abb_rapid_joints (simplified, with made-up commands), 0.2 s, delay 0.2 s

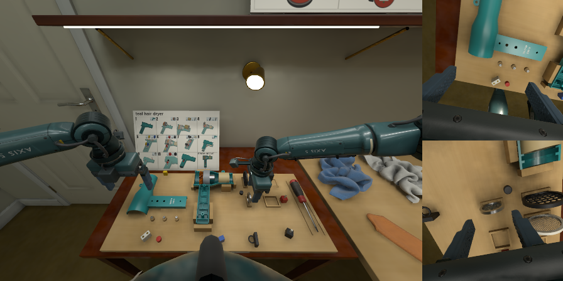R joints 98 38 -119 109 -92 65 -20, 416 -156 815, 0 0 -100, 100 0 0, 59. L joints 92 65 -93 124 -90 88 -120, 371 249 915, 1 -2 -100, 0 -100 2, 110. Torso joints 349. Base. Head 0 38. Camera 116 0 1290, 79 0 -61, 0 -100 0
T_ROB_R: MoveAbsJ [97.8,37.9,-118.9,109.1,-92.1,65.1,-19.8], v10, fine, tool0;
T_ROB_R: g_MoveTo 59.3;
T_ROB_L: MoveAbsJ [92.3,64.8,-93.0,124.4,-89.7,87.7,-120.2], v10, fine, tool0;
T_ROB_L: g_MoveTo 110.0;
Set_torso [349.4];
Set_base [0.0,0.0,0.0];
Set_head [0.1,37.9];

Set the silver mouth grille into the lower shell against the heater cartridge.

T_ROB_R: MoveAbsJ [97.4,37.7,-119.1,108.8,-92.4,64.8,-19.7], v10, fine, tool0;
